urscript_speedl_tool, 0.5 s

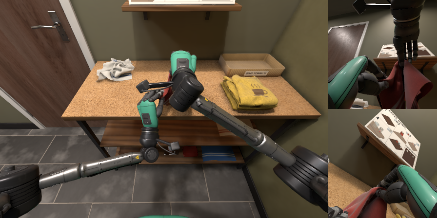R 44 266 437, 4 72 69, 3 -69 72, 0, tips 17 38 125, 22 52 126, 5 53 127, -12 47 122, -28 49 110. L -11 340 391, 37 0 93, 42 89 -17, 0, tips 16 -37 125, 21 -51 126, 8 -49 127, -13 -47 122, -27 -49 109. Base. Head 0 38. Camera 1257, 0 74 68, 100 0 0

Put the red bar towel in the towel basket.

speedl(in_tool([-0.008, 0.011, -0.001, 0.02, 0.00, 0.00]), a=5) # right
rq_move(255) # right
set_thumb([0.000, 0.000, 0.000]) # right
set_index([0.000, 0.000, 0.000]) # right
set_middle([0.000, 0.000, 0.000]) # right
set_ring([0.000, 0.000, 0.000]) # right
set_little([0.000, 0.000, 0.000]) # right
speedl(in_tool([-0.009, -0.023, 0.013, -0.18, 0.15, 0.45]), a=5) # left
rq_move(255) # left
set_thumb([0.000, 0.000, 0.000]) # left
set_index([0.000, 0.000, 0.000]) # left
set_middle([0.000, 0.000, 0.000]) # left
set_ring([0.000, 0.000, 0.000]) # left
set_little([0.000, 0.000, 0.000]) # left
set_base([0.000, 0.000, 0.000])
set_head([0.00, 0.00])
